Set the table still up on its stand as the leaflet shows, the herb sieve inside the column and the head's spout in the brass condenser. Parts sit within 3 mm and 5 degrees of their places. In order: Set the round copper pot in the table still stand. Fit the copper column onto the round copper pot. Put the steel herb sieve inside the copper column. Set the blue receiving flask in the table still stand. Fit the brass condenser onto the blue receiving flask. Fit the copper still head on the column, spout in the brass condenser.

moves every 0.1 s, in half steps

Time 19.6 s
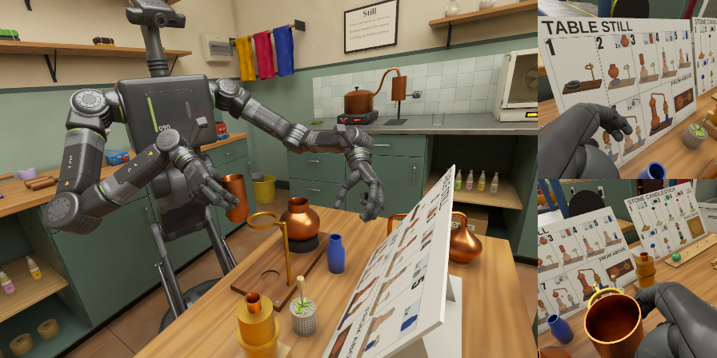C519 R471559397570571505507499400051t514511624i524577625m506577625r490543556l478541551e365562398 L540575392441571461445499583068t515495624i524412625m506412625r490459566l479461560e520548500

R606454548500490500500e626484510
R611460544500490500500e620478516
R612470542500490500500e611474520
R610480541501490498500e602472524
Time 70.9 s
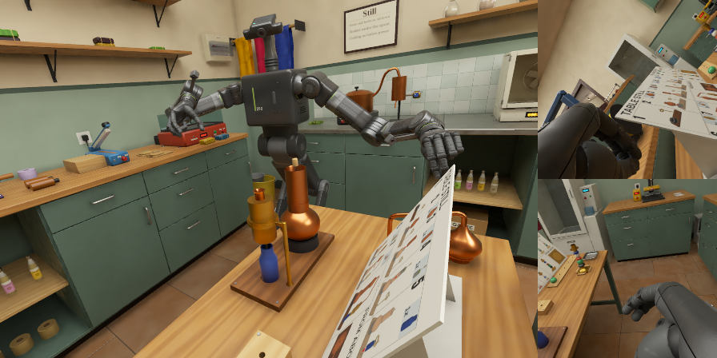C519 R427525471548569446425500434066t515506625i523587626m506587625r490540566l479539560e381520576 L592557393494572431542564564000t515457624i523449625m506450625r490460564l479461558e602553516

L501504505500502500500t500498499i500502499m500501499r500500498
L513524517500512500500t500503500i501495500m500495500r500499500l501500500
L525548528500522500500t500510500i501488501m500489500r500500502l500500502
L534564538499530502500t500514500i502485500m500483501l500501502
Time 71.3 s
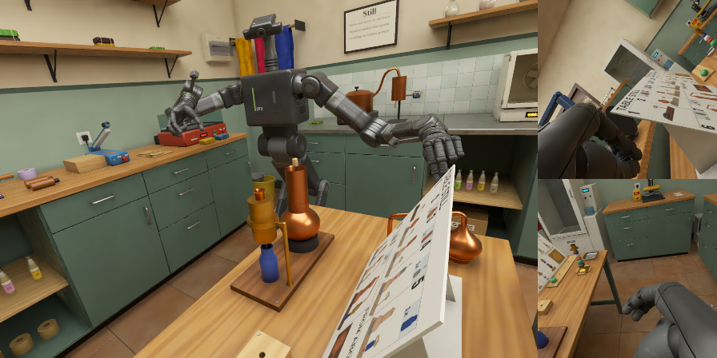C519 R427525471548569446425500434066t515506625i523587626m506587625r490540566l479539560e381520576 L595562396489572432546564561000t515461624i524447626m506446625r490460564l479461557e601554517

L531566534499532502500i500486499m500487500r500500502l500500502
L519556515499526502500i499491499
L503540495500516500500i499495500r500500501l500500501
L496520491500508500500
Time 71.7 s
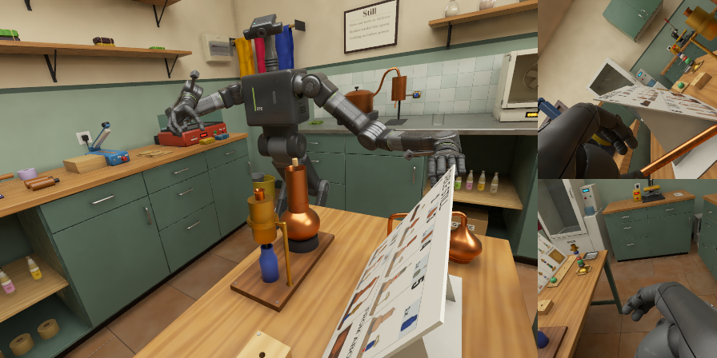C519 R427525471548569446425500434066t515506625i523587626m506587625r490540566l479539560e381520576 L598573399476572434555566552025t515473624i524434625m506433625r490460566l479461559e597556513

hold
hold
hold
hold
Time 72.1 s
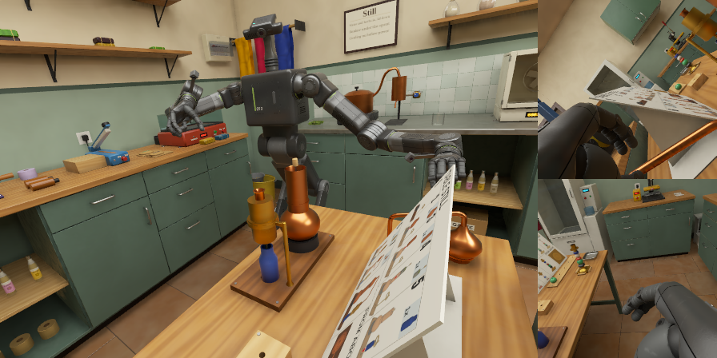C519 R427525471548569446425500434066t515506625i523587626m506587625r490540566l479539560e381520576 L598574399475572435556566551026t515474624i524433625m506433625r490460566l479461559e597555511

hold
L495512485501500498500t500497500i500503500m500503500
L490526473t501495499i500502499m500501499
L488536465t500497500i500502500m500501500
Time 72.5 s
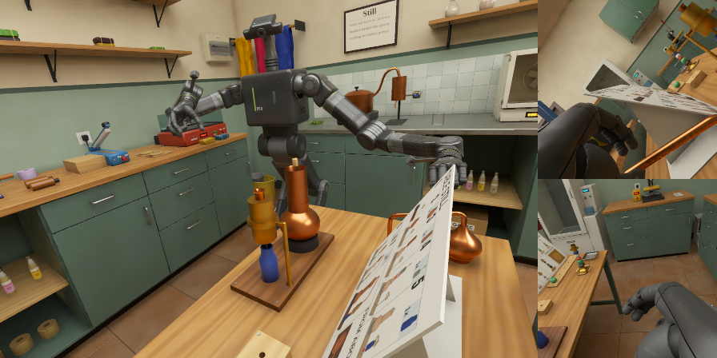C519 R427525471548569446425500434066t515506625i523587626m506587625r490540566l479539560e381520576 L597577395476572435556565551020t515470624i524435625m506434624r490460566l479461559e595554508

L486534469t500496500i500505500m500504500
L490520481i500503501m500503501
L495506493t500496500i500505500m500504500
L499498502t500496500i500506500m500505500
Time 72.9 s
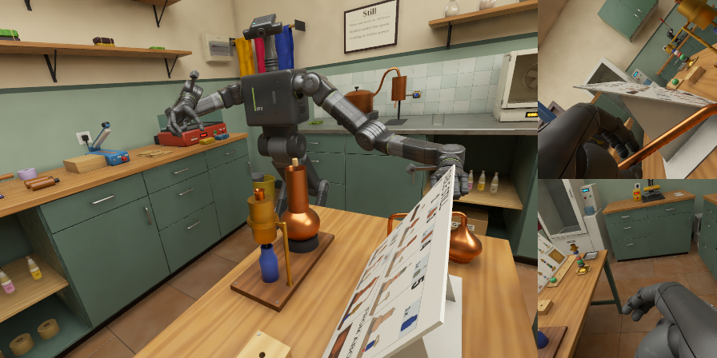C519 R427525471548569446425500434066t515506625i523587626m506587625r490540566l479539560e381520576 L596582391476572435556565551013t515467624i524439626m506438625r490460566l479461559e592553503

Lt500496500i500506500m500505500
Lt500498500i500506500m500505500
Lt500501500i500501499m500505500
Lt501492498i499505498m500503499
Lt502484495i498508497m500505497r500500497l500500498
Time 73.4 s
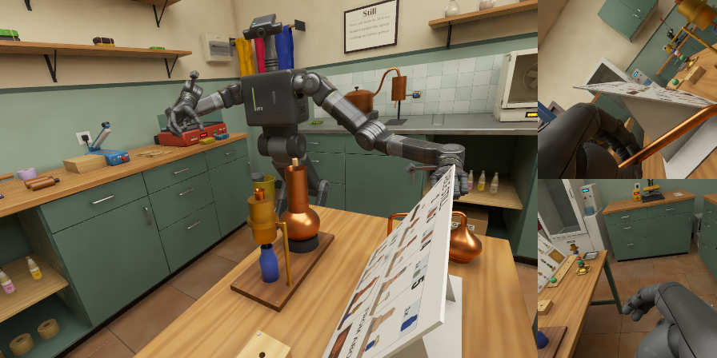C519 R427525471548569446425500434066t515506625i523587626m506587625r490540566l479539560e381520576 L596581392476572435556565551008t515466625i524443626m506442626r490460566l479461559e592553503

Lt502478492i498511496m499507495l501500497
Lm499508495r500500497
Li498512496m499509496r500500497l501499497
L499482502500498500500r500500497
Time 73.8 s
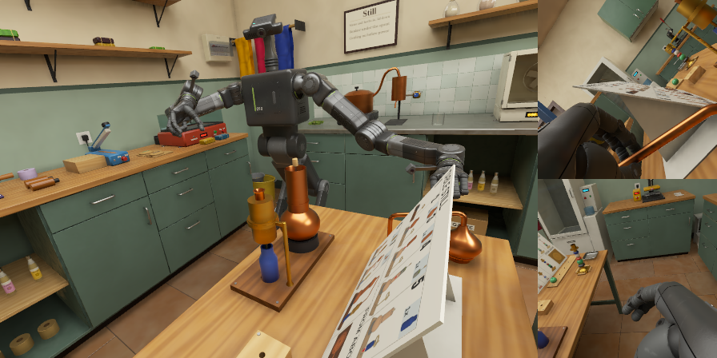C519 R427525471548569446425500434066t515506625i523587626m506587625r490540566l479539560e381520576 L596582392476572435556565551006t515464624i525443626m506442625r490460562l479460556e592553503

L499456502500494500500r500500497l500500498
L496424502500484500500r500500497l500500498
L490398506501472498500
L482390511499466497500r500499497l500499498e551494564
